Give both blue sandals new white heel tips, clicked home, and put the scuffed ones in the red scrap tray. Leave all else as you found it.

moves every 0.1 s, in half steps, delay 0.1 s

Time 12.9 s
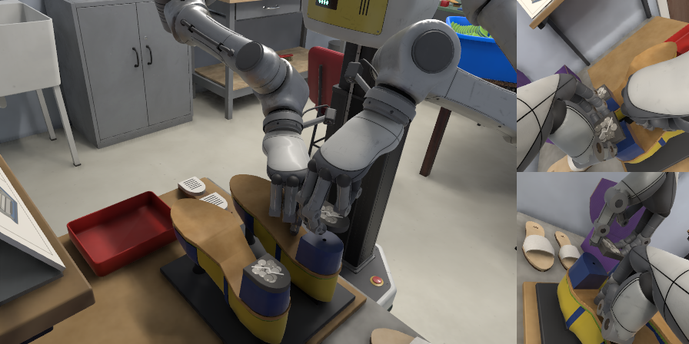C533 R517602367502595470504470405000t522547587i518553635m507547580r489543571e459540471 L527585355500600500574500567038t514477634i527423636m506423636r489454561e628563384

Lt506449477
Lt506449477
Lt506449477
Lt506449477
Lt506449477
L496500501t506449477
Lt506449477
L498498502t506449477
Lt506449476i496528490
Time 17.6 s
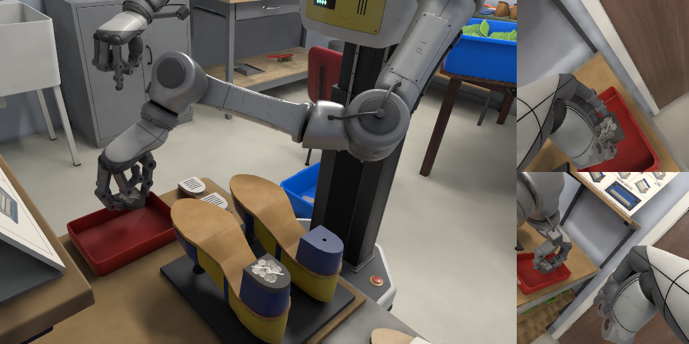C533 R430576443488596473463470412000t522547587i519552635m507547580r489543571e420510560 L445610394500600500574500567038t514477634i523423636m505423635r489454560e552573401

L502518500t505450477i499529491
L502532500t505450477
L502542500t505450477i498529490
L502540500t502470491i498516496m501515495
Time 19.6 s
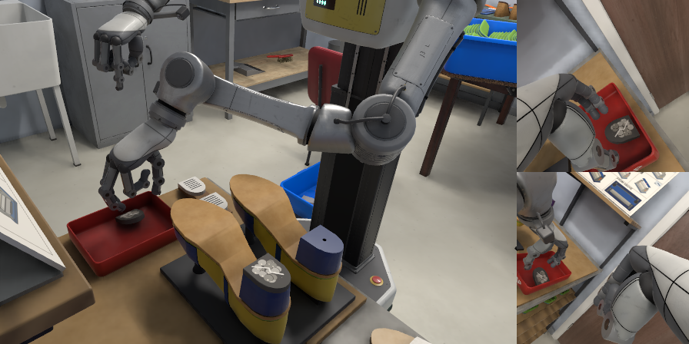C533 R430576444489596473463470412000t522547587i519552635m507547580r489543571e420510560 L452609396500600499574501567056t513486634i525413635m506413635r489457571e560576400

L605500539t500501500i500499500m500499500e578534495
L603504537e577532499
L596510535e574530502
L579514528e562524504
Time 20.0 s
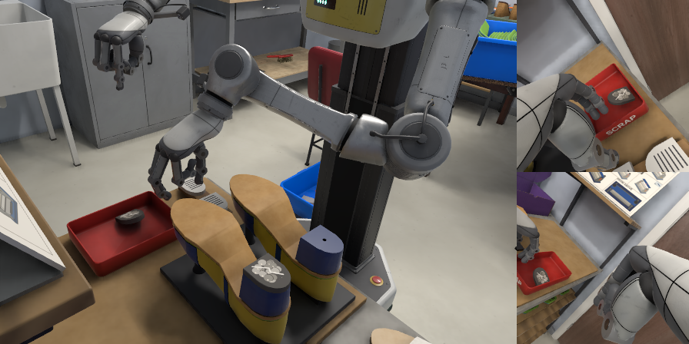C533 R430576444488596473463470412000t522547587i519552635m507547580r489543571e420510560 L472609404499600500574501567058t513486634i525412635m506412635r489457571e577583399

L557516522e544516506
L533510512
L515506505
hold
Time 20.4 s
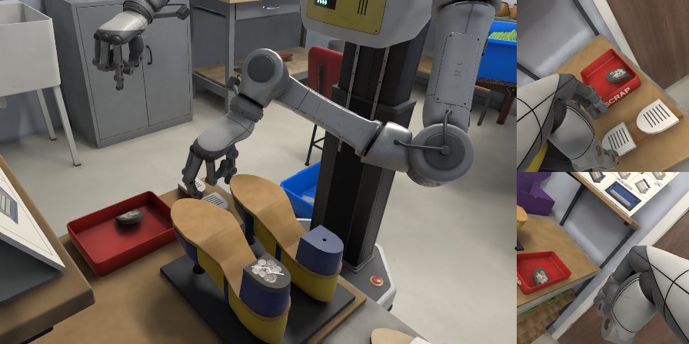C533 R430576444488596473463470412000t522547587i519552635m507547580r489543571e420510560 L482611407499600500574500567058t513486634i525412635m506412635r489457571e583586400

hold
L502500500
L502514500t500497500i500501500m500501500
L502528500t501491499i500504500m500504499r500500498
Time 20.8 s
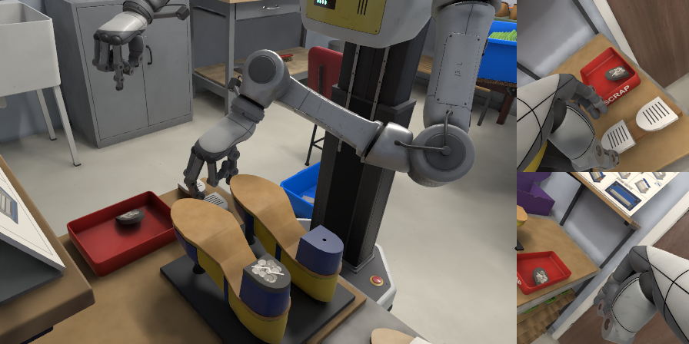C533 R430576444488596473463470412000t522547587i519552635m507547580r489543571e420510560 L482613407500600500574500567058t513486634i525412635m506412635r489457571e584586401

L504534499t500497500i500501500m500501500r500500501
L502532498i500501500m500501500r500500501
L502528500t500499500i500503500m500503500
L502522500t501495500i500507500m500507500
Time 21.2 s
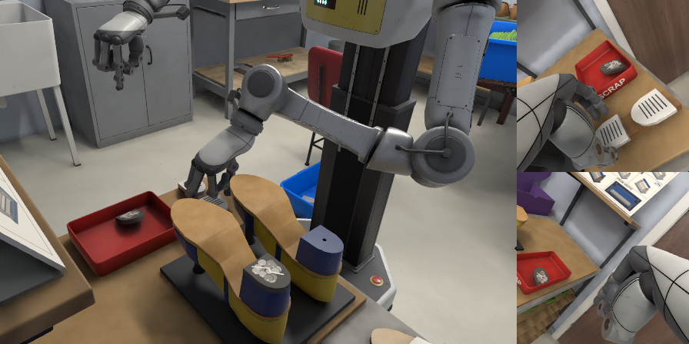C533 R430576444488596473463470412000t522547587i519552635m507547580r489543571e420510560 L482619407500600500574500567051t513482634i525415635m506414635r489457572e585588402

Lt501491500i500510500m500510500
Lt502490500i500511500m500511500
L502498502t500494499i500502500m500502500r500500499
Lt502477494i499509498m500508497r500500497
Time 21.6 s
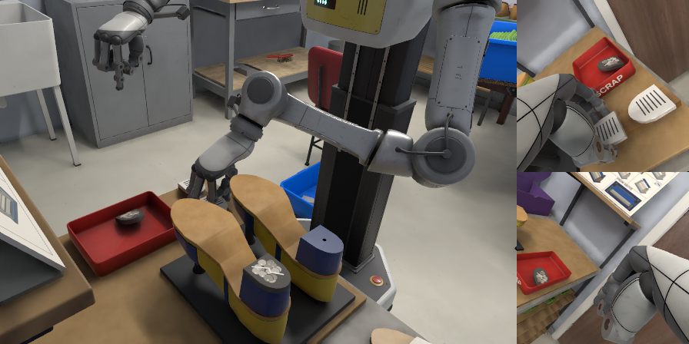C533 R430576444488596473463470412000t522547587i519552635m507547580r489543571e420510560 L482621407500600500574500567041t514479635i526422636m507422636r489456572e586588403

Lt504461485i498516495m500515493
Lt505457483i498521494m499519492r500500497
R509500492 L502490500t505457483i498524493m499522492r500500497
R518500478500496500500 L502476500t505458483i497525493r500500497
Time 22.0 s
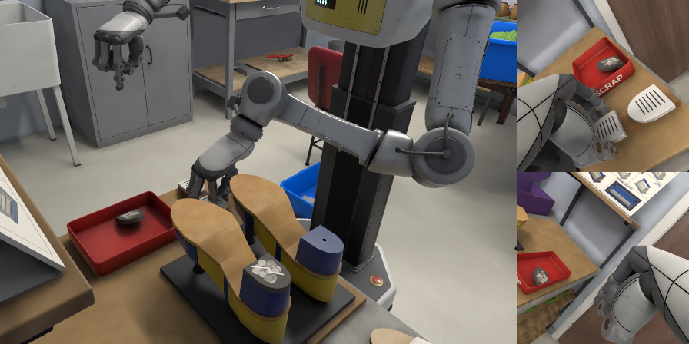C533 R430576444488596473463470412000t522547587i519552635m507547580r489543571e420510560 L482621407500600500574500567038t514475634i526420635m506421635r489456568e586588403

R532502455500492500500 L502456500t505458483r500500497e487486484
R546504434500490500500 L502436500t505458483r500499497e482480479
R560506417500488500500 L502416498t505457483r500499497e473476477
R566506410500486500500 L502398498t505457482i498524493r500499497e465472476
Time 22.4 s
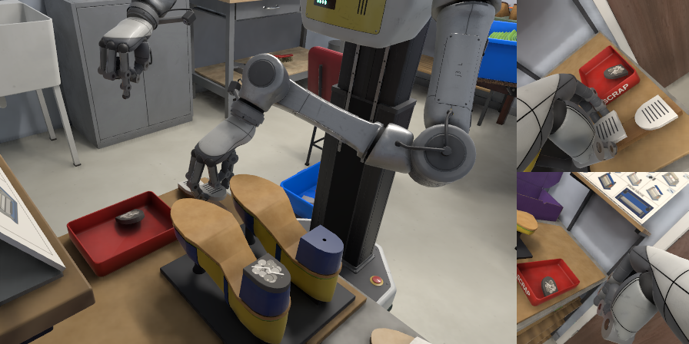C533 R439578431491596472469471410000t522547587i519552635m507547580r489543571e419515546 L482609407500600500574500567038t514475634i525421635m506422635r489456564e583585399

R568506408500486500500 L506390499t505457482r500499497e461468475
R566504408500486500500 L507388497t505457482e460464473
R566506410500486500500 L519398482t505457482r500499498e476464468
R566506408498486500500 L537414460t504457483r500499499
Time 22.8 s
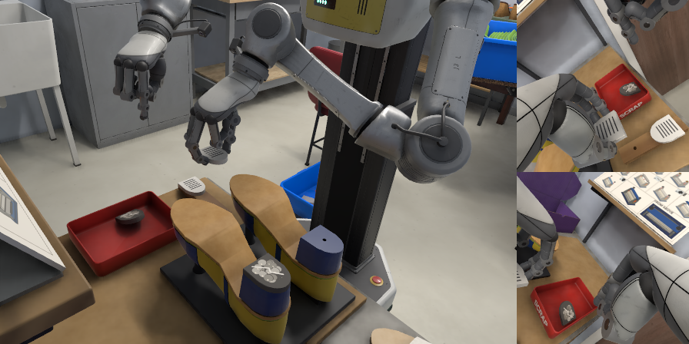C533 R452579412494596472478472407000t522547587i519552635m507547580r489543571e421519525 L483587405500600500574500567038t514475634i526421635m506422635r489455561e576578394

R566506408498486500500 L555440438t504457483
R566506408498486500500 L567468424t504457483r500499500
R566506408498486500500 L572490419t504457482
R566506408498486500500 L572498417t504457482
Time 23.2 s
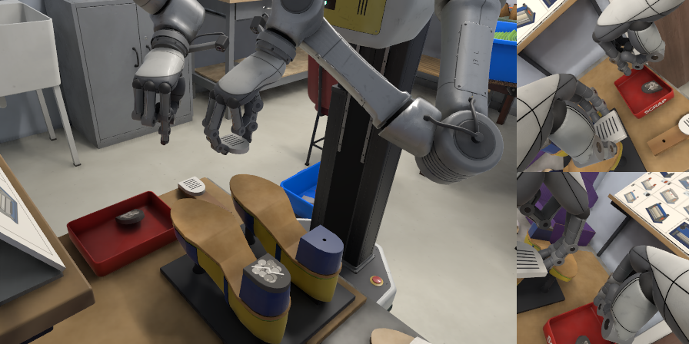C533 R465581392497596472488471405000t522547587i519552635m507547580r489543571e427522505 L496579391500600501574500567038t514475634i526421635m506422635r489453560e588574387

R564506410498486500500 L572500417t504457482e597480477
R562506411498486500500 L572500417t504457482
R562506411498488500500 L572500419t504457483
R562508411498488500500 L572500419t504457483
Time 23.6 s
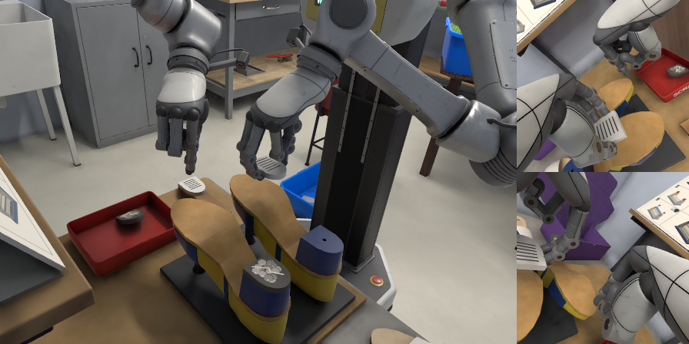C533 R478583373499596472497472404000t522547587i519552635m507547580r489543571e438522486 L510580373500600501574500567038t514475634i526421635m506422635r489453560e608570384

R561512413498490500500 L570500421t504457483
R558514418498492500500 L565498424t504457482
R546516432 L555498438t504457482
R532512453498498498500 L540498456t504457483
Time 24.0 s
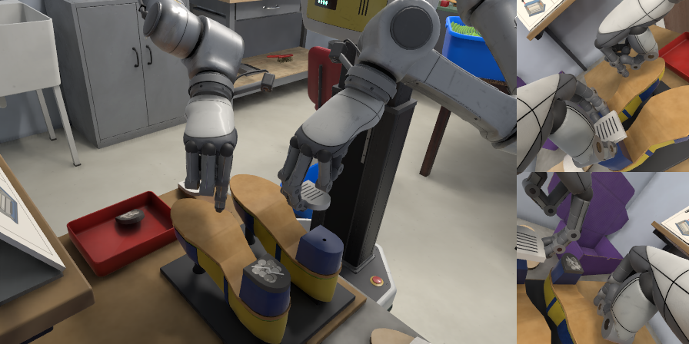C533 R491586356501596472503472404000t522548587i519552635m507547580r489543571e453523470 L524580358500600501574500567038t514475634i526421635m506422635r489453560e624565384

R517508474 L522498477t504457483
L507496493t504457483
L500498502t504457483
R499496504498500500500 Lt504457483
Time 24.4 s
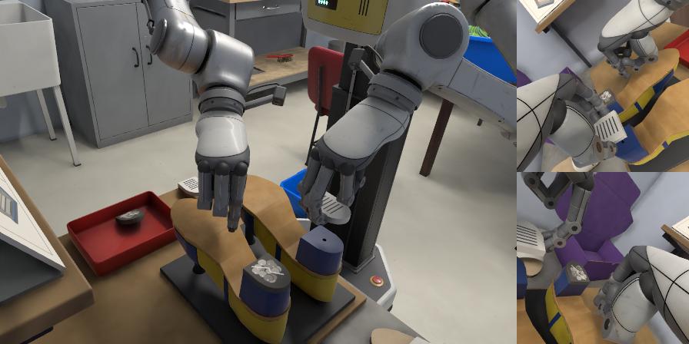C533 R493588352502596471503471404000t522548587i519552635m507547580r489543571e457524468 L527580354500600501574500567038t514475634i526421635m506422635r489453560e627564384

Lt504457483
Lt504457483
R499498504 Lt504457483
R497498507 L499498504t504457483
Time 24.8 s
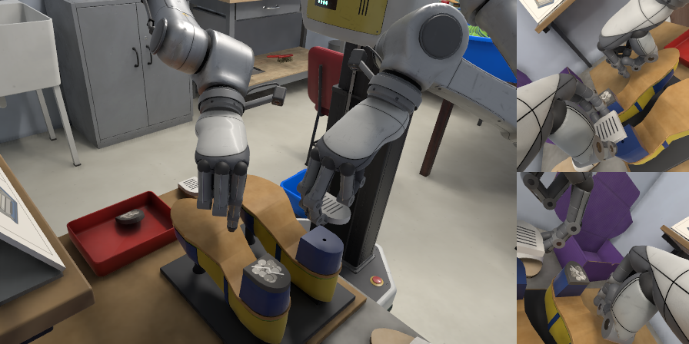C533 R493588352501596471503471404000t522548587i519552635m507547580r489543571e457524467 L527580354500600501574500567038t514475634i526421635m506422635r489453560e627564384

L497498505t504457483
Lt504457483
Lt504457483
L501496504t504457483
L501500504t504457483
L503514504500498500500t504457483
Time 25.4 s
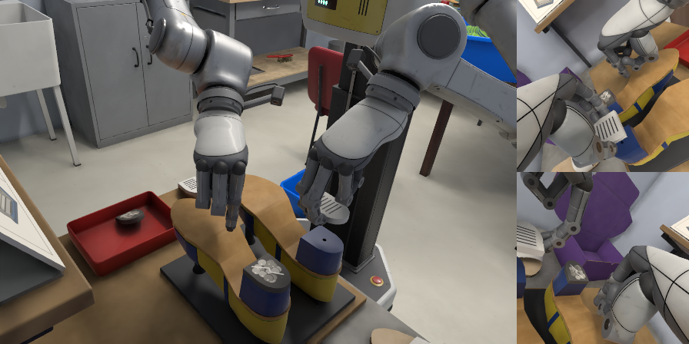C533 R493588352501596471503471404000t522548587i519552635m507547580r489543571e456524468 L527580354500600501574500567038t514475634i526421635m506422635r489453560e626564384

L505530503500494500500t504457483
L505538505t504457483
L503538504498496500500t504457483
L503532504t504457483
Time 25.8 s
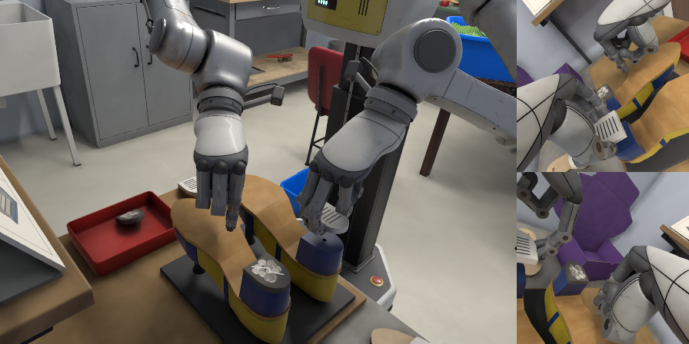C533 R493588352501596471503471404000t522548587i519552635m507547580r489543571e456524468 L527587354500600501572500569038t514475634i526421635m506422635r489453560e628568387

L501526504t504457483
L502522502500500500500t504457483
L504522499t504457483
L504516499t504457483
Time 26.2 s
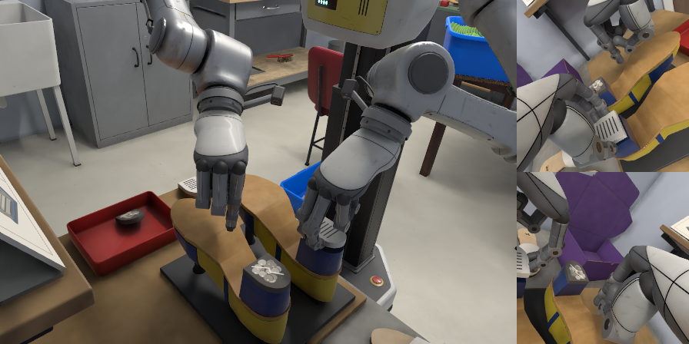C533 R492588352501596471503471404000t522548587i519552635m507547580r489543571e456524468 L528592354500600500572500570038t514475634i526421635m506422635r489453560e629570389

R501498504 Lt504457483
Lt504458483
Lt504457483
L502510502t505453479i496526492m500523491
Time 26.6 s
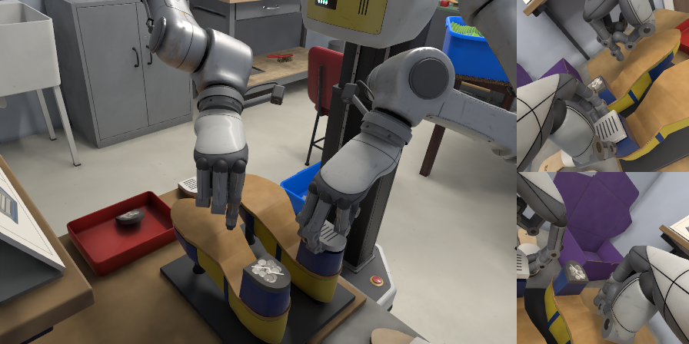C533 R492587352501596471503471404000t522548587i519552635m507547580r489543571e456524468 L528593354499600500572500570038t514475634i526421635m506422635r489453560e629570389

L502514502t506451477i496528491m499525490
L502520502t506450476
Lt506450476
Lt507450476
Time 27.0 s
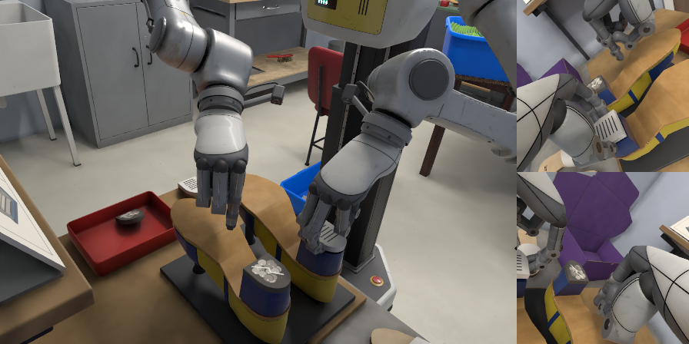C533 R493587352501596471503471404000t522548587i519552635m507547580r489543571e457525468 L528593354499600500572501570037t514475634i525421635m506422635r489453560e629570390

Lt507450476
Lt507450476
L502518502t507450476
L502522502t507450476
L502526502t507450476
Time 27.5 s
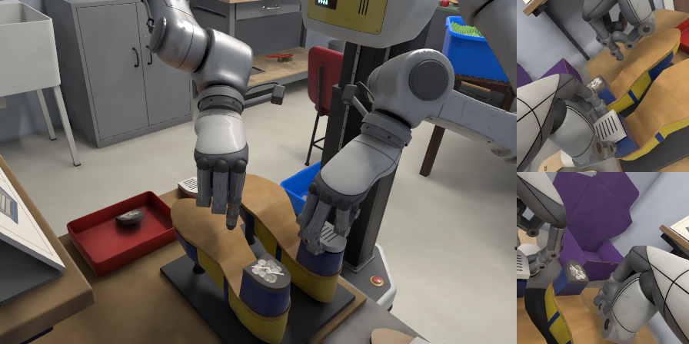C533 R493587352501596471503471404000t522548587i519552635m507547580r489543571e457525468 L528593354499600500572501570037t514475634i525421635m506422635r489453560e629570390

L502528502t507450476m500525490
Lt507450476
Lt507450476
L502524502t507449476i498527492
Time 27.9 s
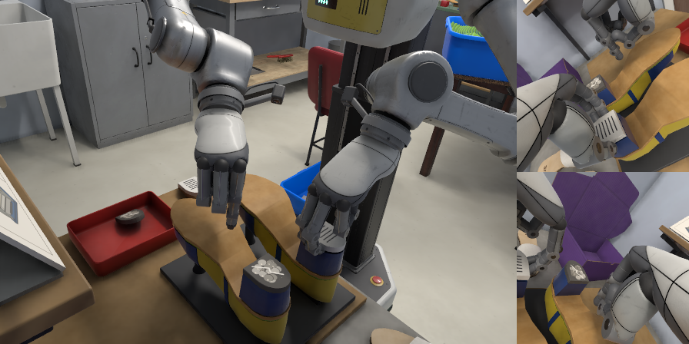C533 R493587352501596471503471404000t522548587i519552635m507547580r489543571e457525468 L527594354499600499572501570037t514475634i525422635m507422634r489453560e629571390

Lt507449476
L502528502t507449476
L502530502t507449476
Lt507449476
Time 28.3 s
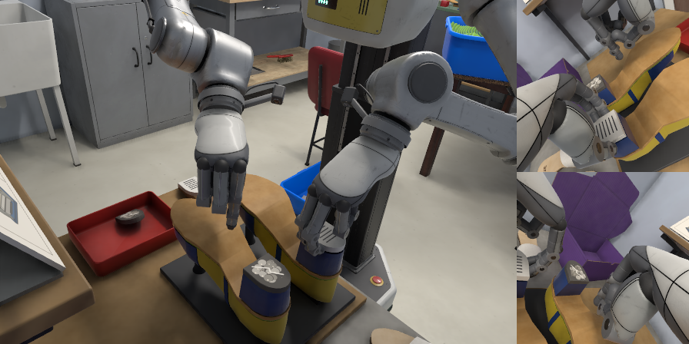C533 R493587352501596471503471404000t522548587i519552635m507547580r489543571e457525468 L527595354499600499572501570037t514476634i526422635m507423634r489453560e629571390

Lt507449476
Lt507449476
Lt507449476
L502520502t507449476
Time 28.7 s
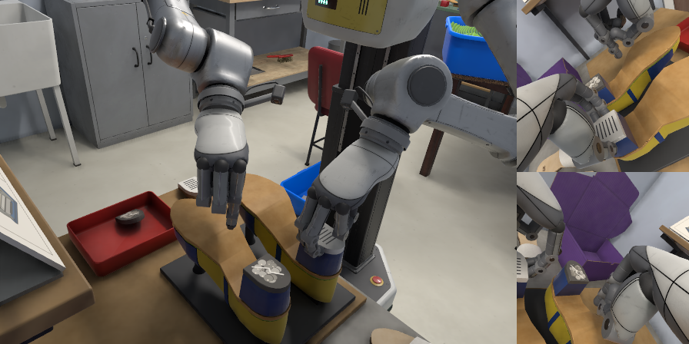C533 R493587352501596471503471404000t522548587i519552635m507547580r489543571e457525468 L527595354499600499572502570037t514476634i526422635m507423634r489453560e629571390

L501506504t507449476
L501492504t507449476
L499490504t507449476
Lt507449475
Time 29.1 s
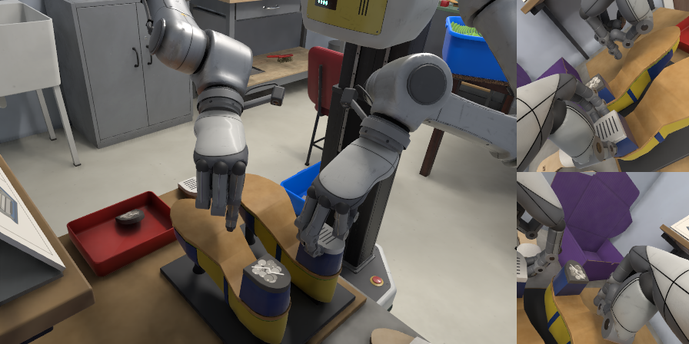C533 R492588352502596471503471404000t522548587i519552635m507547580r489543571e456525468 L527594354499600500572500570037t514476634i526422635m507422634r489453560e629571390

L502492508t507449475
Lt507449476
Lt507449476
Lt505455481i497523493m499522492
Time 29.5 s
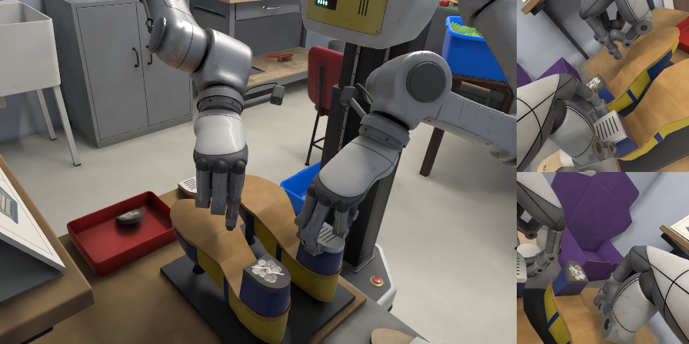C533 R492587352501596471503471404000t522548587i519552635m507547580r489543571e456524468 L527594354499600500572500570037t514476634i526422635m507422634r489453560e629571390

Lt502480495i499510498m500509497
L501496504t500500499i500499500m500500501
Lt500501500m500499500
L501498504i500499500
Lm500500499
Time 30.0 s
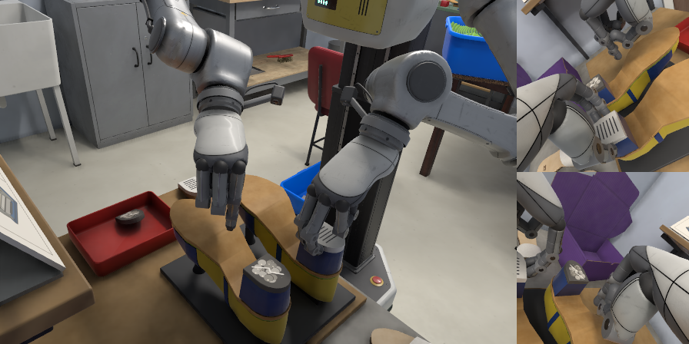C533 R493587352501596471503471404000t522548587i519552635m507547580r489543571e456524468 L527594355500600500572500570042t514478634i527420635m507420635r489453560e629571390

L500498502t500501500i500498500m500499500
L500486502t499505499i500494500m500494500r500501502
L498470502t498510499i499490500m500489500r500501505
L486454490500502500500t499509500i499491500m500489500r500501506
L469448475500504500500t499504500i499496500m500495500r500501506
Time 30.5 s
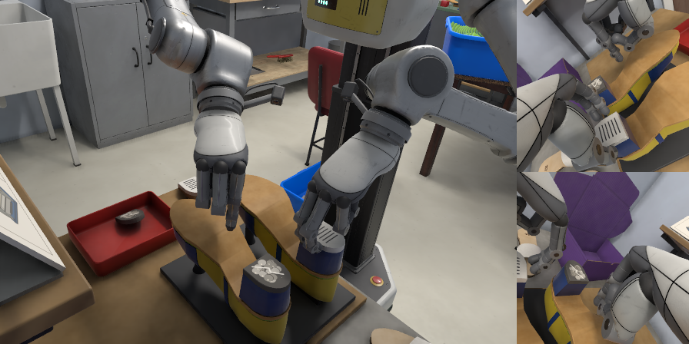C533 R493588352501596471503471404000t522548587i519552635m507547580r489543571e456524468 L527590354500600500572500570056t513485633i526412635m507412635r489454563e627568387

L447460457m500500501r500501505
L433480446500502500500i500502500m500503500r500502504
L430494442500502500500i500503500m500503500r500501503
L435498447498504500500t500499501r500501502
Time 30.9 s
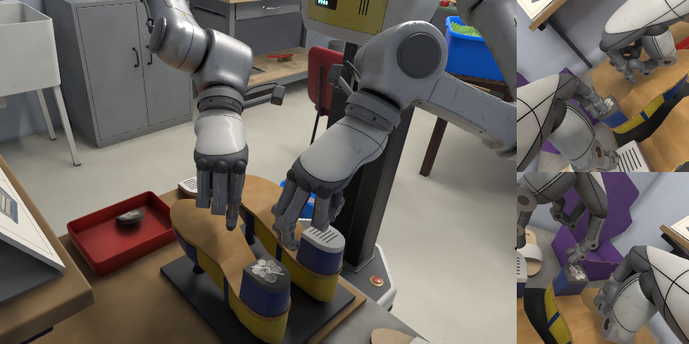C533 R492588352501596471503471404000t522548587i519552635m507547580r489543571e456524468 L516584345500600501573499568060t513487633i526411635m507411635r489456570e613564380

L449498459
L465498474
L481498487
hold
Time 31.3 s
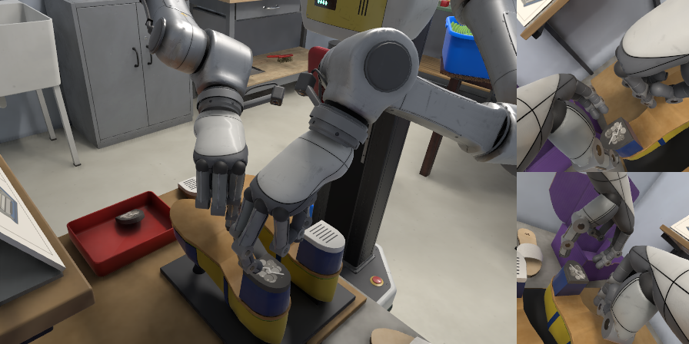C533 R492588352501596471503471404000t522548587i519552635m507547580r489543571e456524468 L506584336500600501574499567058t513486634i526412635m507412635r489457571e605562378

hold
hold
R506510497 L500514502
R513524491 L500530502t500493499i500504500m500503500r500500499
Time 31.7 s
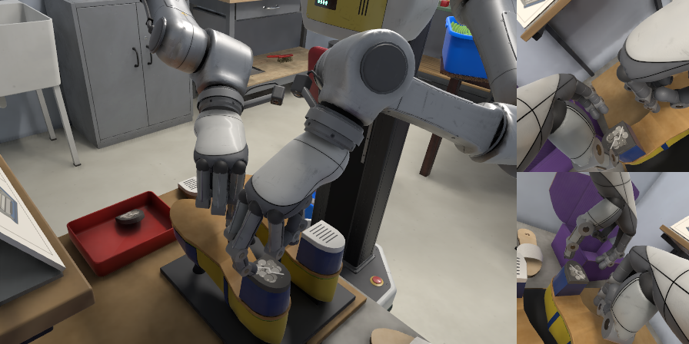C533 R493588352501596471503471404000t522548587i519552635m507547580r489543571e457525467 L506584336500600500574500567057t513486634i526412635m507412635r489457571e605563379

R520538486 L500540502t500499500i500501500m500501500r500500501
R519544484500498500500 L502538502500498500500t500492499i500504500m500504500r500500499
R513544491 L503530504t500501500i500501500m500501500r500500501
R504536499 L501520504t501496500i500505500m500504500
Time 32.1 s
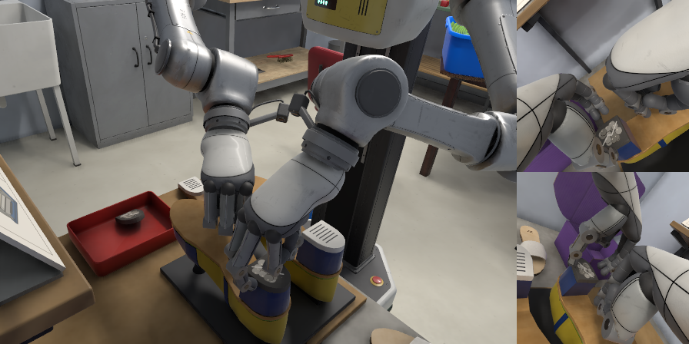C533 R496596348502596472504472404000t522548587i519552635m507547580r489543571e463530464 L506592336500600501574500567050t513481634i526415635m507415635r489457571e606566381

R501526504 L499510504t500501500i500505500m500505500
R501522506 Lt500501500i500505500
R501518506 Li500505500m500505500
R501520506 Li500505500m500505500
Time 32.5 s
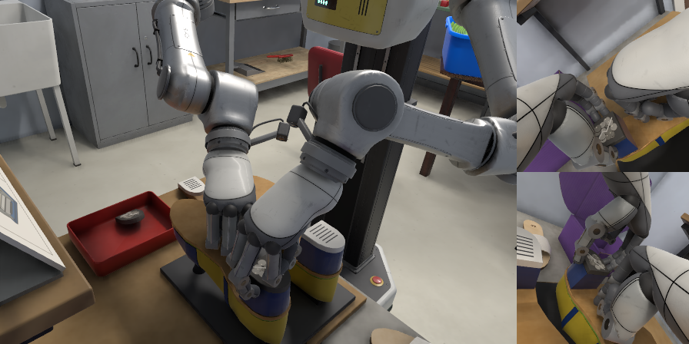C533 R496601348502596471504471404000t522548587i519553635m507547580r489543571e465533464 L506594336500600500574500567045t513482634i526421635m507420635r489457572e606567381

Li500501500
Ri500497499 Lt501490499i499505499m500504499r500500499
Lt503470493i498514496m499512495r500500497
Ri500495498 Lt505454483i497524493m499521491
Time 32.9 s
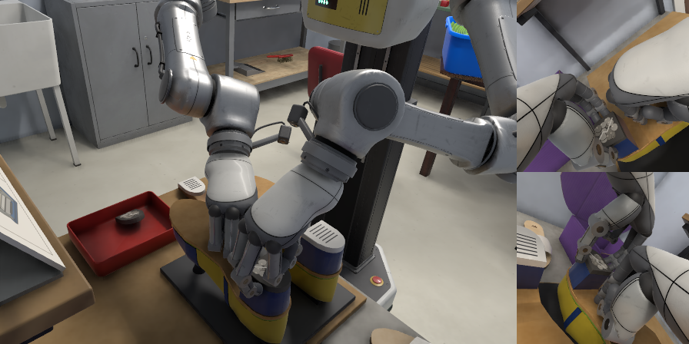C533 R497602348502595470504470405000t522548587i519555635m507547580r489543571e466534464 L506594336500600500574500568041t514480634i525422635m507423635r489457571e606567381

L500496502t506451479i497526491m499524490r500500497
L500488502t506451479i497528491m499525490r500500497
Ri501492497 L500480502t506451479r500500497
Ri501491497 L498472500t506452479r500500497
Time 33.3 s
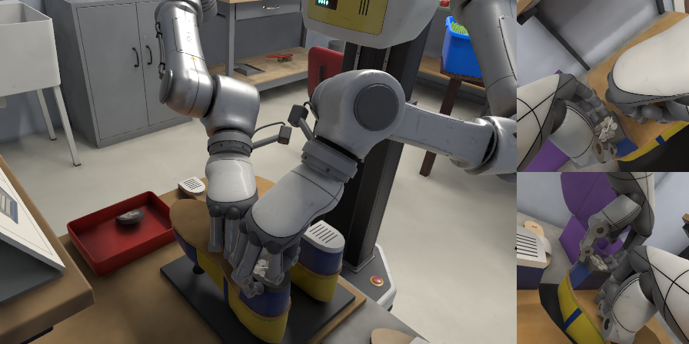C533 R497602347502595470504470405000t522548587i518554635m507547580r489543571e466534464 L506594336500600501574500568038t514477634i525423635m507423635r489457568e606567381

L498464502t506451478r500499497
Ri501494498 L500462502t506451478r500499497
L500474502t506450478r500499497
L500478500t505451478r500499497
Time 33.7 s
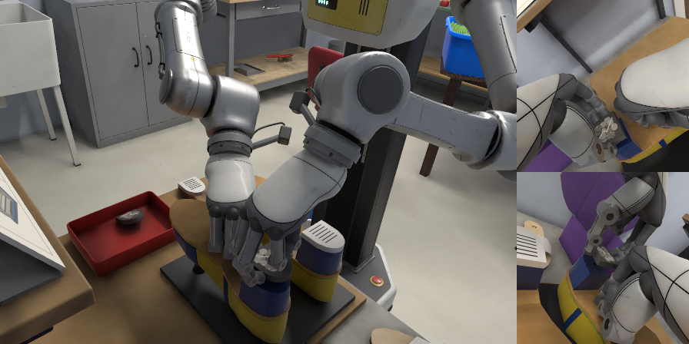C533 R497602347502595470504470405000t522548587i518554635m507547580r489543571e466534464 L507588336500600500574500568038t514477634i525423635m507424635r489456563e605564380

L498480502t505451478
R496514509 L498486502t505451478r500499498
Ri501493498 Lt505451478r500498499
L500498502t505451478
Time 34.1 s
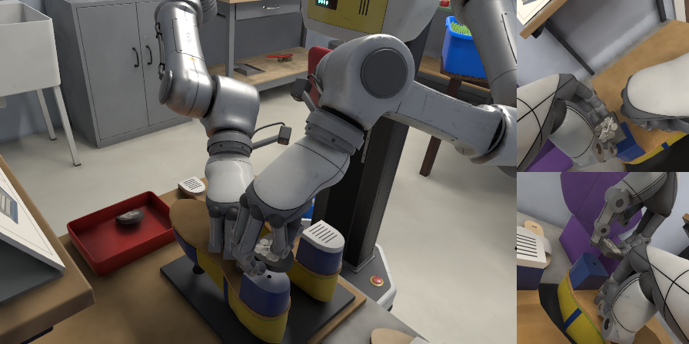C533 R497602347502595470504470405000t522548587i518553635m507547580r489543571e466534464 L506585336500600500574500567038t514477634i525423635m507424635r489455561e605563379

Lt505451478
R496512509i501491497 Lt505451478
R494498509502502502500 Lt505451478
R492478512502506502500e489492506 Lt505451478
R484446521500508500500i501491497 Lt504451478
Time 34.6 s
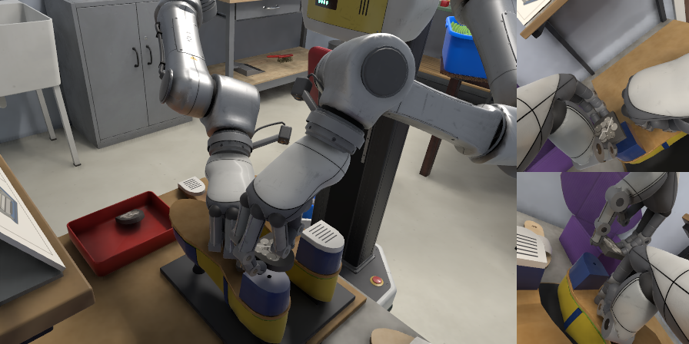C533 R496601348501596471504471404000t522547587i519552634m507547580r489543571e464533464 L506585336500600500574500567038t514477634i525423635m507424635r489453560e605563379

R477424537500510500500i501494498 L499492506t504451478
R463434562500510500500i500499500 L496480509t504451478
R450460581502510500500i500502501 L487468515t504451478
R440478591502510500500 L459472530t504451478
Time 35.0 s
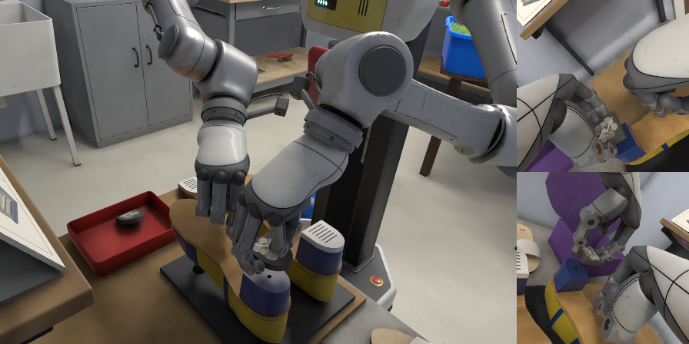C533 R490590356499595470497470405000t522547587i519547633m507547580r489543571e451526473 L506583336500600500574500567038t514477634i525423635m507424635r489453560e604562378

R436484594502510500500i499504501 L429484546t504451478
R436488594502510500500i499503501 L413494557t504451478
R436486594502512500500 L408496562t504451478e416502508
R438484593500510500500i500502501e444498582 L408496562t504451478e414500510
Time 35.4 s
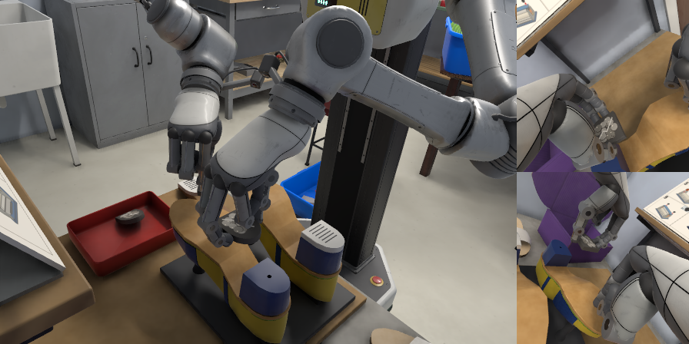C533 R477587374497596471490470405000t522547587i519550634m507547580r489543571e436524489 L491580345500600501574500568038t514477634i525423635m507424635r489453560e589563379

R441486595500510500500 L410496562t504451478e411500515
R439486595502510500500i500501500 L408498562t504451478e410500521
R436486594502510500500 L408498562t503451478e411496525
R436486594502510500500 L408502562t503451478
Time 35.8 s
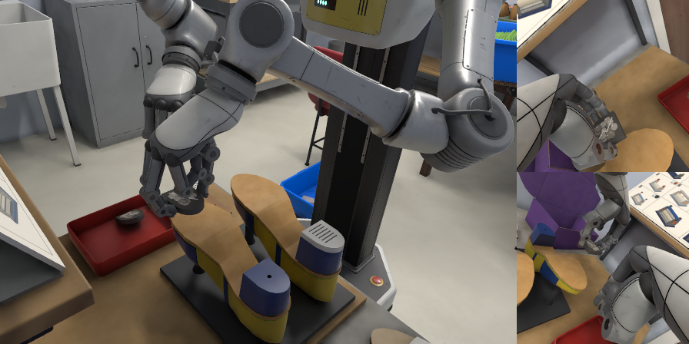C533 R464584393495595471483470406000t522547587i519551634m507547580r489543571e426522507 L472580358500600500574500568038t514477634i525423635m507424635r489453560e571562382

R438488593502510500500i500499500 L410508564t503451478
R438486591502510500500 L416524561t503451478
R438486591502510500500i500499500 L427546555t503451478
R440486591502512500500i500501500 L444572545t503451478
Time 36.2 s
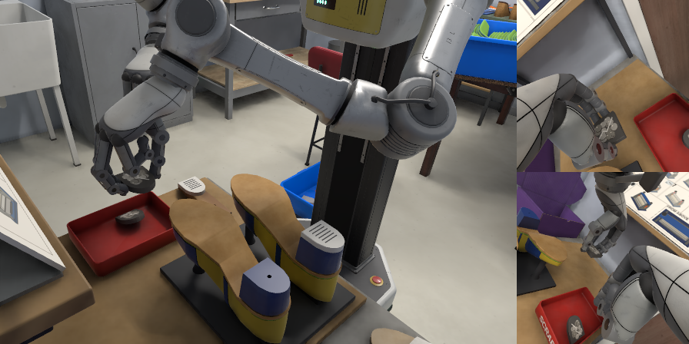C533 R453582409494596471477470407000t522547587i519551634m507547580r489543571e421520522 L456583368501600500574499567038t514477634i525423635m507424635r489453560e559562388

R440486591502512500500 L460588536t503451478
R440488591502510500500 L474596525t503451478
R442486589500510502500i500502501 L485592519t503451478e495528529
R445486584500510502500 L492572514t503451478
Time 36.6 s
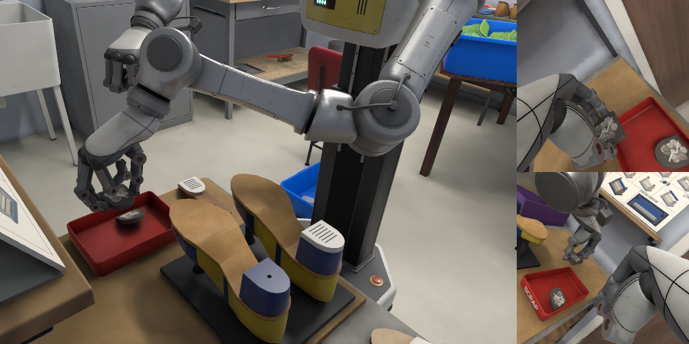C533 R438579430491596472469471409000t522547587i519549634m507547580r489543571e419513547 L445602377501600500574499567038t514477634i525423635m507424635r489453560e552569398

R450488577500508500500 L499550506t502451478
R462490558502506500500 L500524502t502451478
R475494539502504500500 Lt502451478
R489496518 Lt502451478
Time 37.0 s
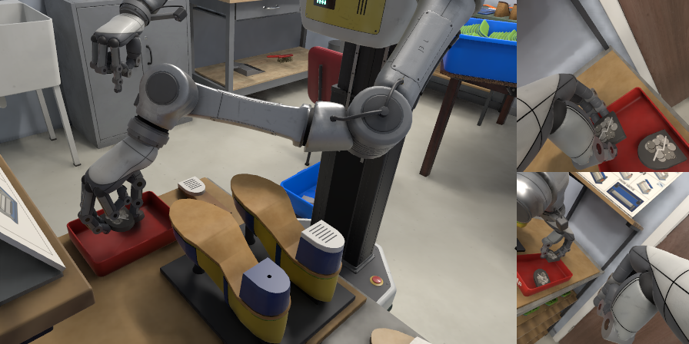C533 R428577444489596473464471411000t522547587i519551634m507547580r489543571e420508561 L444611378500600500574500567038t514477634i525423635m507424635r489453560e552571400

R499498506500502500500 L504500499t502451478
Lt502451478
Lt502451478
Lt502451478
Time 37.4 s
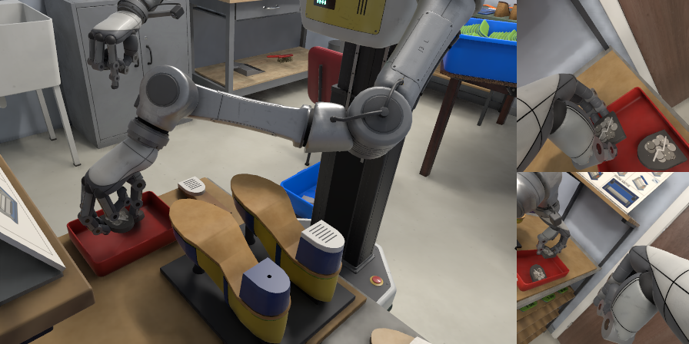C533 R427576446489596473463471412000t522547587i519551634m507547580r489543571e420508562 L444611378500600500574500567038t514477634i525423635m507424635r489453560e552571400

Lt502451478i498527491
R504498499 L504496499t502451478
R506498497 L506496497t501451478
Lt501451478
Lt501451478
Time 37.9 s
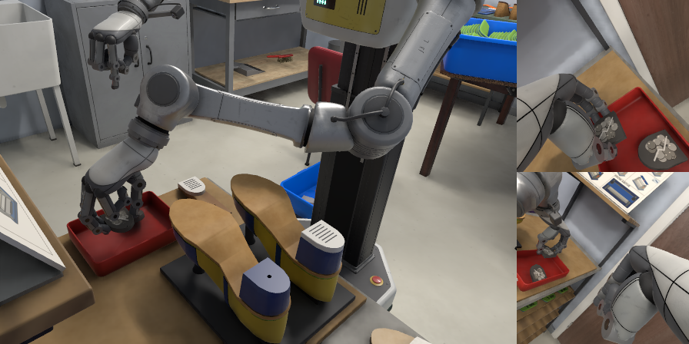C533 R427577445489596473463471412000t522547587i519551634m507547580r489543571e420508561 L444611378500600500574500567037t514477634i527424635m507424635r489453560e552571400

Lt501451478
Lt501451478
L502504502t501451478
L502518502t501451478
L504532501t501451478
